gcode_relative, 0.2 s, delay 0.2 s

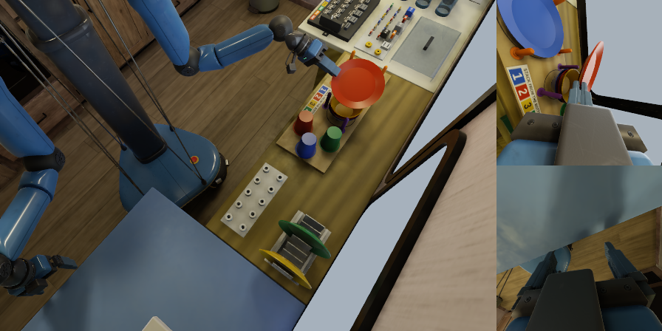R 399 -431 806, 0 0 -100, 0 -100 0, 94. L 455 609 918, 80 38 -45, 54 -15 83, 2. Base. Camera 800 -14 1671, -33 23 -91, 64 77 -3

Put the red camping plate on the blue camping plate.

T2 G91 G1 X-18.5 Y38.2 Z-18.4 A-5.5 B-3.5 C2.2 S0.0
